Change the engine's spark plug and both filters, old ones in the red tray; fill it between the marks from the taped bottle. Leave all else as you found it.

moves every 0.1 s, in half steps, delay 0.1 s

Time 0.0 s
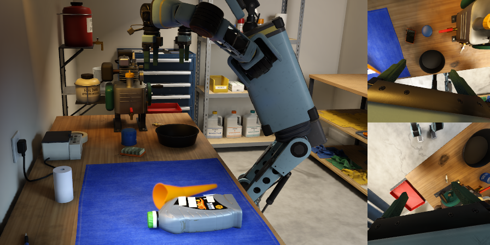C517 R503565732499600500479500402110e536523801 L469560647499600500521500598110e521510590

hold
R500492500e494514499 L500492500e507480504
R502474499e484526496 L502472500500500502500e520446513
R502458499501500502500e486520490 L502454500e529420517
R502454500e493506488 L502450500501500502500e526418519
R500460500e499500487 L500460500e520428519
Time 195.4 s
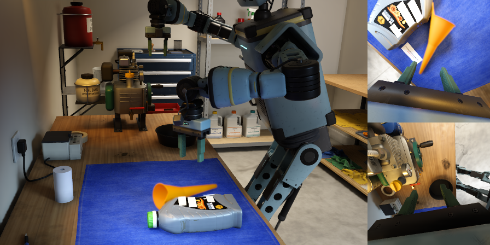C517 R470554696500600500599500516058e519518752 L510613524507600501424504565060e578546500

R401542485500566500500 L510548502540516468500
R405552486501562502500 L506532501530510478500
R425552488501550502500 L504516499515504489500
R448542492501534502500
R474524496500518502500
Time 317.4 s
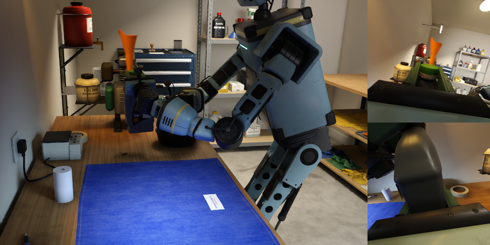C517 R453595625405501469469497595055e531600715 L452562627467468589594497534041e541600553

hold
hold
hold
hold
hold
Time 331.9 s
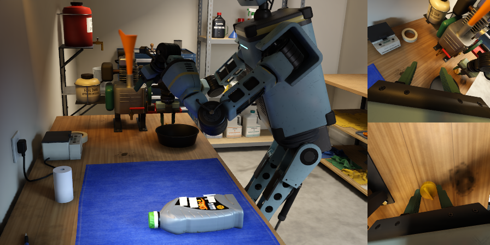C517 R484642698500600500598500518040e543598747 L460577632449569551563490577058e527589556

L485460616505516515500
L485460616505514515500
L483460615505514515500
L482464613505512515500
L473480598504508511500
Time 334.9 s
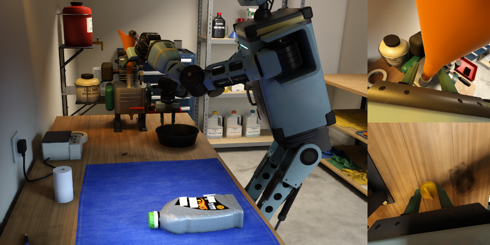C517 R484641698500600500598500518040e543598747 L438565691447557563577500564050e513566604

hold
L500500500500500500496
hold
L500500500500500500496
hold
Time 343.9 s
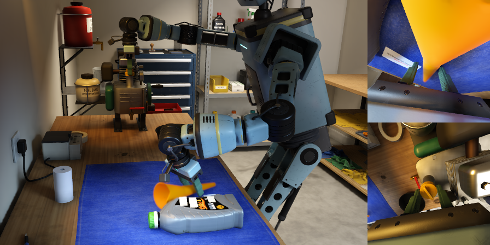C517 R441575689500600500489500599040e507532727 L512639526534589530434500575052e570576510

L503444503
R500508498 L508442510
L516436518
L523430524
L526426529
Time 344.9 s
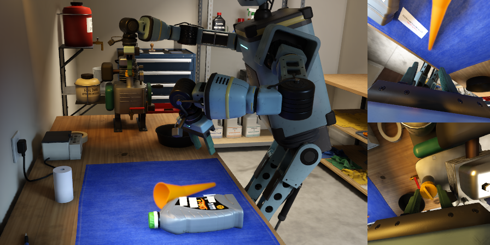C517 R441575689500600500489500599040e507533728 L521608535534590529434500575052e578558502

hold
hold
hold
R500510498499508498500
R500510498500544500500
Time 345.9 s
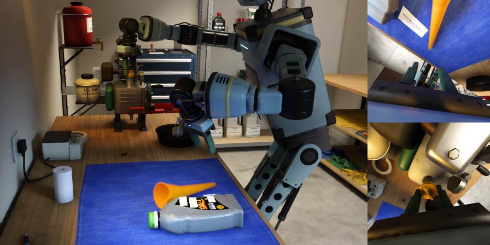C517 R440575689500600500565500576040e507533727 L521607535534589530434500575052e578557502

R500510500502610500500
R502510500502608500500
R502510500502608500500
R502510500502608500500
R501510502502608500500e501502504
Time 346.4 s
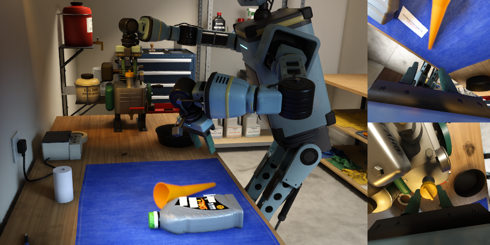C517 R440576689500600499599500485040e506533727 L521608535534589530434500575052e578557502

R504510501502608500500e499500504
R504510501504610501500e501502504
R504510501504608501500e500504502
R504510501504608499500e502506500
R504510501504608499500e500506500
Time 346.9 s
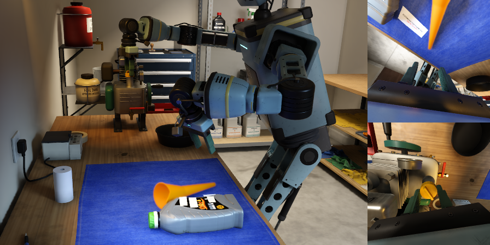C517 R440576689499600498540499408040e507533728 L521607535534589530434500575052e578557502

R506512501504606499500e500504502
R506512499504608499500
R506512499505608497500
R506512499505608497500
R504512499503608497500 L500500500
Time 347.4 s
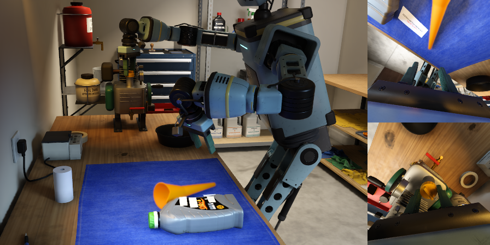C517 R440576689498600499444498417040e507534728 L521607535534589530434500575052e578557502

R505512497503608497500e499500494
R505512497503608497500
R505512497503606497500
R505512497501606496500
R503512497501600496500
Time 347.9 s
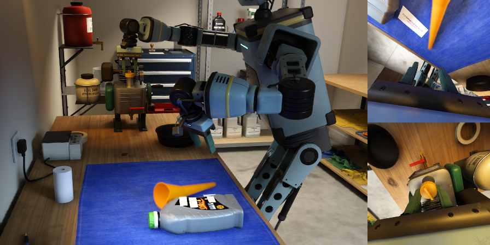C517 R440576689498600500400498503040e507534728 L521607535534589530434500575052e578557502

R503512497501564496500
hold
hold
hold
R498500500500500500500
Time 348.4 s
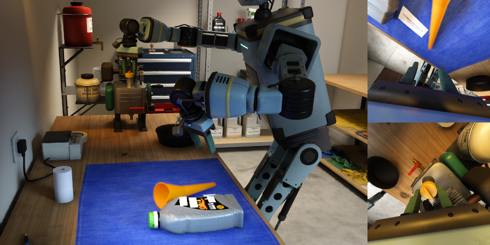C517 R440576689498600500408498540040e507535728 L521607535534589530434500575052e578557502

hold
hold
hold
R500500500
hold
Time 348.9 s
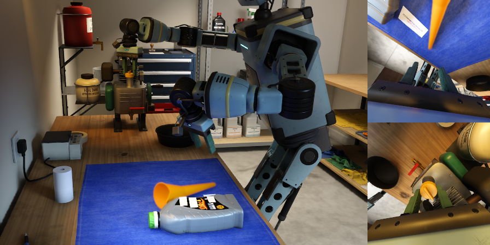C517 R440576689498600500408498540040e507535728 L521607535534589530434500575052e578557502

hold
hold
R500500500500500500514
hold
hold
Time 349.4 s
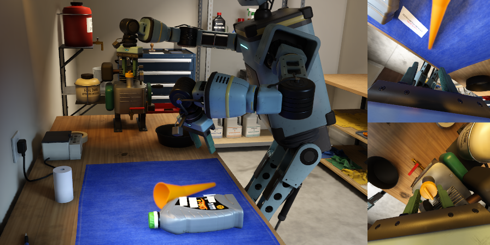C517 R440576689498600500408498540050e507535728 L521607535534589530434500575052e578557502

hold
R500502500500490498500
R500506498499454496500
R503510497499418496500
R502508499500400498500
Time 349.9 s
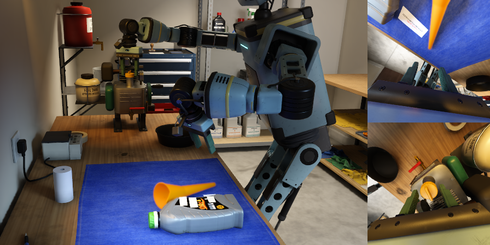C517 R440577689500600500402500517054e506535727 L521607535534589530434500575052e578557502

R500504500500392500500
R500502500498390500500e500494502
R500502500499390498500
R500498500500390500500
R500500500498394500500
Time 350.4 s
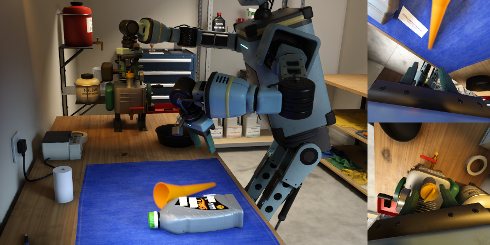C517 R441577689500600500433500426054e506535727 L521607535534589530434500575052e578557502

R500500500498430500500
hold
hold
R500500500502500500460
R500500500502500500460
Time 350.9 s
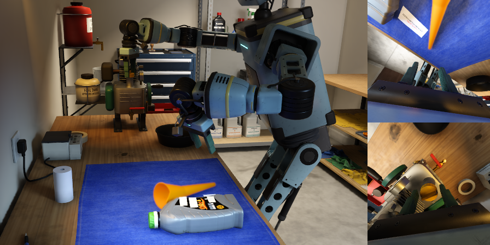C517 R441577689499600500469499405054e507536728 L521607535534589530434500575052e578557502

R500500500500500500460
R500500500500500500490
R500502500500504500490
R500502500500526500490
R500502500500550500500e500494500
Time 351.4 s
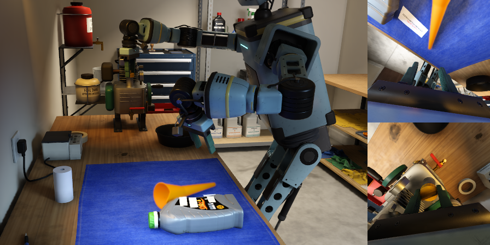C517 R441577689499600500466500406039e507536728 L521607535534589530434500575052e578557502

R500502500500540500500
R500502500500516500500
hold
hold
hold
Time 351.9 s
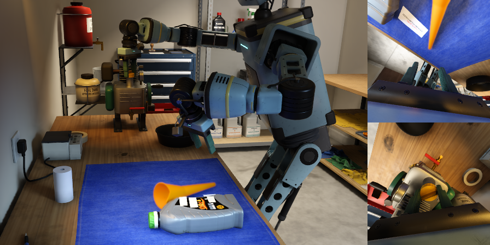C517 R441577689499600500445500416039e507535728 L521607535534589530434500575052e578557502

hold
R500502502500514500500
R500502502500530500500
R500502502500536500500
R500502502500536500500
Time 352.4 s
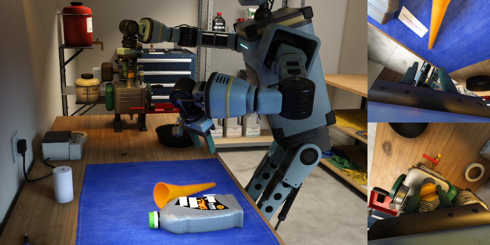C517 R441577689500600500434500425039e507535728 L521608535534589530434500575052e578557502

R500502502500536500500
R500502502500536500500
R500502502502536500500
R501502502502536500500
R501502502500536500500
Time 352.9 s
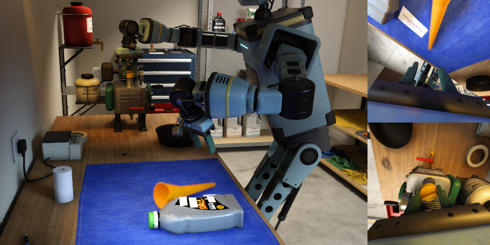C517 R440577689500600500413500451039e506536727 L521608535534589530434500575052e578557502

R501502502502538500500
R501502502502540500500
R501502502502540500500e500496502
R501502502502540500500
R501502502502540500500
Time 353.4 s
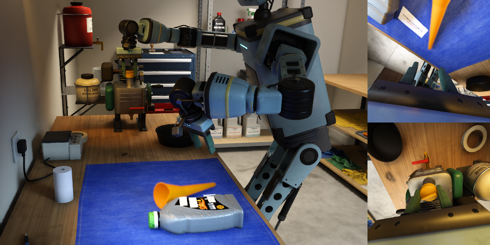C517 R440577689500600500402500480039e506536727 L521608535534589530434500575052e578557502

R501502502502534500500
R500500500500496500500
hold
hold
hold
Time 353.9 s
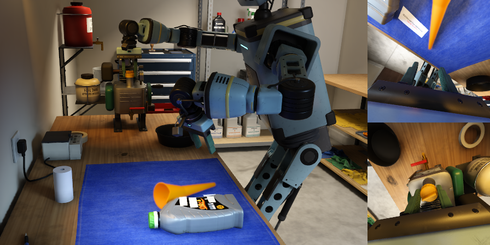C517 R440578688500600500401500486040e506536727 L521607535534589530434500575052e578557502

hold
R501500502500502500500
R501500502500510500500
hold
R501500502500508500500
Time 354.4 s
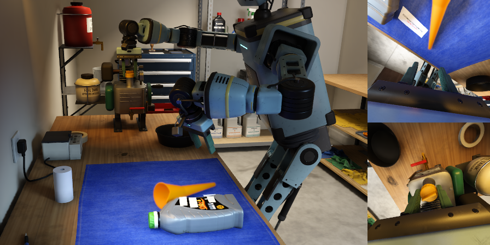C517 R440578688500600500401500488040e506536727 L521608535534589530434500575052e578557502

hold
hold
R500500500500500500500
hold
hold
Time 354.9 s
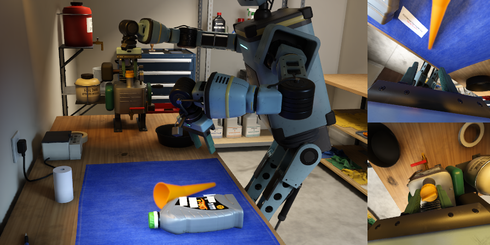C517 R440578688500600500401500488040e506536727 L521607535534589530434500575052e578557502

hold
hold
hold
hold
hold
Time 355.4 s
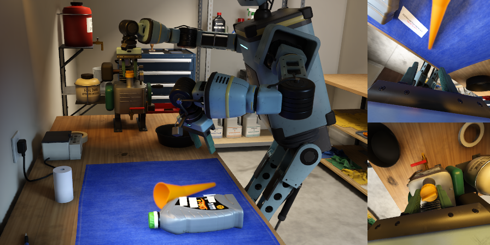C517 R440578688500600500401500488040e506536727 L521607535534589530434500575052e578557502

R500500500500500500530
hold
hold
hold
R500498500
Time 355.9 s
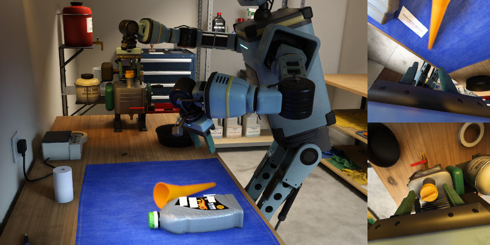C517 R440578688500600500401500488070e506536727 L521607535534589530434500575052e578557502

R500486500500504500500
R500472502500506500500
R500458500
R504452501
R518452502
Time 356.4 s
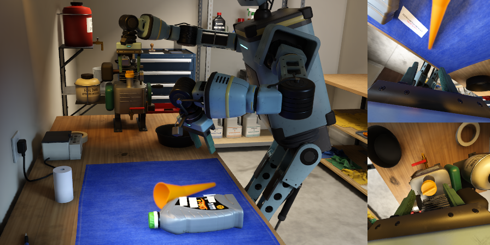C517 R440571689500600500400500491070e506533726 L521607535534589530434500575052e578557502

R534456506
R553462510e518474556
R567466514e529462570
R575468514e533460569
R573470511e533462559
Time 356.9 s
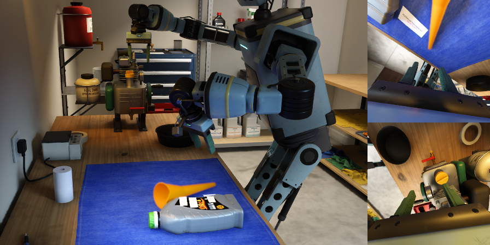C517 R453559691499600500400499490070e510526737 L521607535534589530434500575052e578557502

R557478509e528474546
R541484508
R521494505
hold
hold
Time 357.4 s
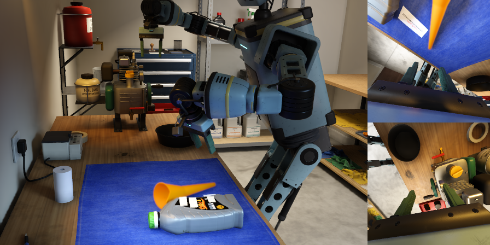C517 R465555693499600500400499490070e516520748 L521607535534589530434500575052e578557502

hold
hold
hold
hold
hold
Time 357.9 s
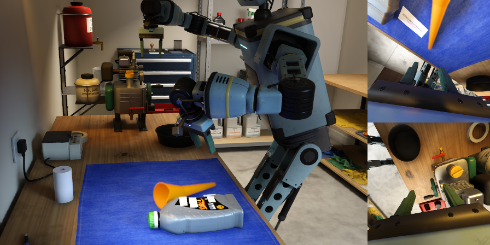C517 R465555693500600500400500490070e516520748 L521607535534589530434500575052e578557502

hold
hold
hold
hold
hold
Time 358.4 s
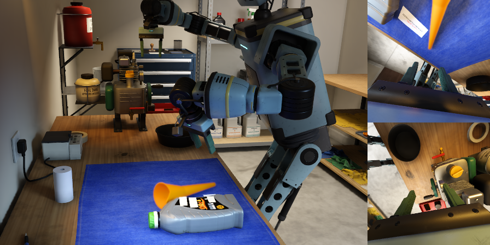C517 R465555693500600500400500490070e516520748 L521607535534589530434500575052e578557502

hold
hold
hold
hold
hold
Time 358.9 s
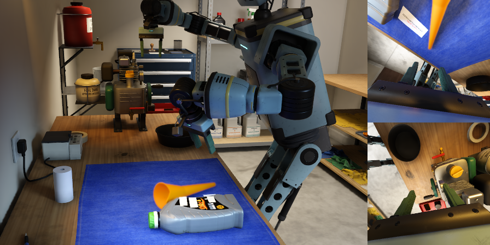C517 R465555693500600500400500490070e516520748 L521607535534589530434500575052e578557502

done
